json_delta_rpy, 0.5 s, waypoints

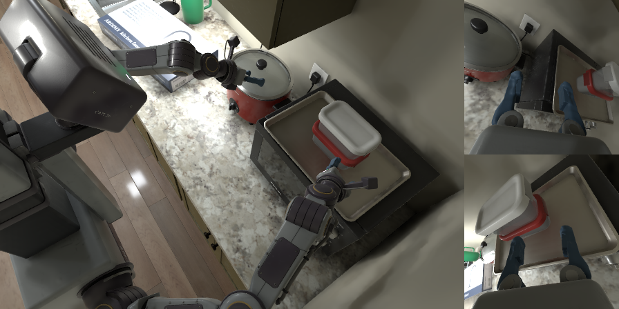R 630 -243 1293, 84 19 -52, 0 -94 -34, 55. L 629 144 1291, 83 -18 -52, 2 -94 34, 55. Base. Camera 197 -338 1946, 30 39 -87, 83 -55 4

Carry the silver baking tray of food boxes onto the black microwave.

{"right": {"position": {"x": -12.1, "y": 28.6, "z": 14.9}, "rotation": {"roll": 0.1, "pitch": 0.3, "yaw": 0.2}}, "left": {"position": {"x": -13.1, "y": 26.7, "z": 16.3}, "rotation": {"roll": -0.1, "pitch": 0.3, "yaw": -0.1}}, "base": {"forward": 0.0, "left": 0.1, "turn_left": 0.0}}
